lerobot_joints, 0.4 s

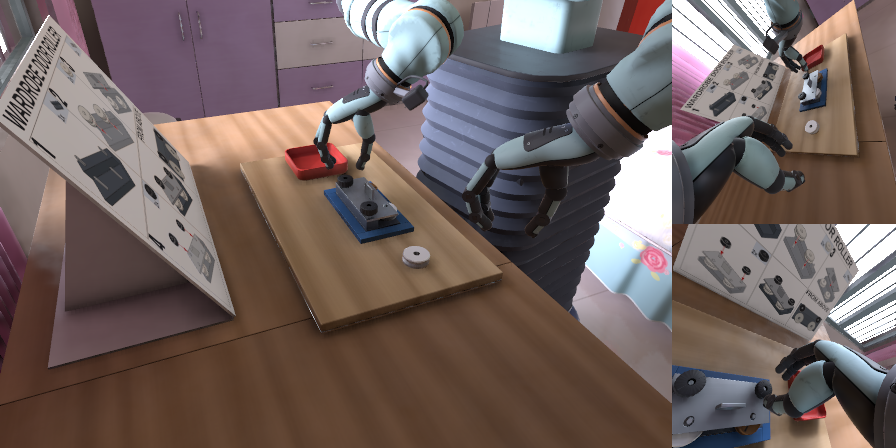R joints 64 -1 -62 69 72 -142 170, 477 53 83, 0 -1 -100, 68 -73 0, 31, tips 13 18 104, 20 61 105, 6 61 105. L joints 23 30 16 97 101 -121 -10, 472 335 129, 0 0 -100, -54 84 0, 30, tips 13 -18 104, 20 -61 105, 5 -61 105. Torso joints 253. Base. Camera 838 569 392, -46 -69 -55, -83 56 0
{"right_j1.pos": 63.5, "right_j2.pos": -1.5, "right_j3.pos": -62.0, "right_j4.pos": 68.5, "right_j5.pos": 71.6, "right_j6.pos": -142.5, "right_j7.pos": 169.9, "right_grip.pos": 38, "right_thumb_x.pos": 12.6, "right_thumb_y.pos": 18.1, "right_thumb_z.pos": 104.4, "right_index_x.pos": 20.1, "right_index_y.pos": 61.3, "right_index_z.pos": 105.3, "right_middle_x.pos": 5.6, "right_middle_y.pos": 61.3, "right_middle_z.pos": 105.4, "left_j1.pos": 23.3, "left_j2.pos": 29.8, "left_j3.pos": 16.0, "left_j4.pos": 96.6, "left_j5.pos": 100.8, "left_j6.pos": -121.3, "left_j7.pos": -9.8, "left_grip.pos": 38, "left_thumb_x.pos": 12.6, "left_thumb_y.pos": -18.1, "left_thumb_z.pos": 104.4, "left_index_x.pos": 20.1, "left_index_y.pos": -61.1, "left_index_z.pos": 105.3, "left_middle_x.pos": 5.1, "left_middle_y.pos": -61.2, "left_middle_z.pos": 104.9, "t1.pos": 253.4, "forward.pos": 0.0, "left.pos": 0.0, "turn_left.pos": 0.0}

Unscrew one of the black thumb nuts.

{"right_j1.pos": 63.6, "right_j2.pos": -1.6, "right_j3.pos": -62.4, "right_j4.pos": 68.1, "right_j5.pos": 70.8, "right_j6.pos": -141.1, "right_j7.pos": 169.3, "right_grip.pos": 41, "right_thumb_x.pos": 12.3, "right_thumb_y.pos": 16.5, "right_thumb_z.pos": 104.7, "right_index_x.pos": 20.3, "right_index_y.pos": 62.6, "right_index_z.pos": 105.5, "right_middle_x.pos": 5.5, "right_middle_y.pos": 62.6, "right_middle_z.pos": 105.8, "left_j1.pos": 23.3, "left_j2.pos": 29.8, "left_j3.pos": 16.1, "left_j4.pos": 96.4, "left_j5.pos": 100.6, "left_j6.pos": -121.2, "left_j7.pos": -10.0, "left_grip.pos": 41, "left_thumb_x.pos": 12.3, "left_thumb_y.pos": -16.4, "left_thumb_z.pos": 104.7, "left_index_x.pos": 20.3, "left_index_y.pos": -62.6, "left_index_z.pos": 105.5, "left_middle_x.pos": 5.0, "left_middle_y.pos": -62.5, "left_middle_z.pos": 105.0, "t1.pos": 253.4, "forward.pos": 0.2, "left.pos": 0.0, "turn_left.pos": 0.0}
